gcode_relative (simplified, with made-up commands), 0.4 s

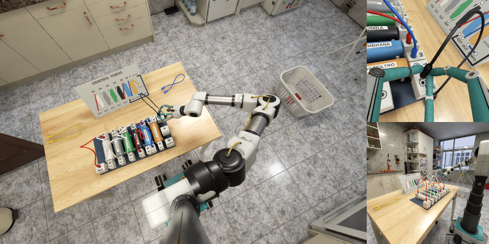R 510 -82 119, 48 61 -63, 70 -70 -14, 8, tips 0 -15 199, 5 6 196, -5 6 196. Base. Camera 45 -34 1121, 32 -15 -93, -44 -90 0

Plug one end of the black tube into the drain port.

G91 G1 X4.2 Y-1.2 Z-2.6 A-0.8 B-5.8 C-0.1 S0.0
M100 (index) 0.2 -1.2 -0.5
M100 (middle) -1.0 -0.1 1.0
